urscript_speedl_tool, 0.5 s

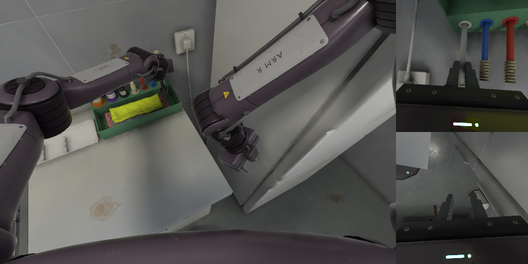R 157 529 242, 47 88 -6, 57 -26 78, 32. L -164 511 678, -16 58 80, -98 0 -19, 11. Base. Camera 657, 0 83 56, 100 0 0

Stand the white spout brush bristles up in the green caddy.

speedl(in_tool([0.000, 0.000, 0.000, 0.00, 0.00, 0.00]), a=5) # right
rq_move(180) # right
speedl(in_tool([0.020, 0.000, 0.014, 0.00, 0.00, 0.00]), a=5) # left
rq_move(238) # left
set_base([0.000, 0.000, 0.000])
